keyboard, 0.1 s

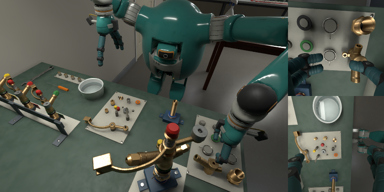R -132 289 558, 0 100 1, 38 -1 93, 126, tips 0 -75 146, 12 74 147, -12 74 147. L 257 463 238, -1 100 0, -38 0 -93, 46, tips 0 33 129, 12 -31 131, -12 -31 131. Base. Camera 537, 1 69 73, 100 -2 0

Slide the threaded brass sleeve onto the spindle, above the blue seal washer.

L> d12 f1 s20
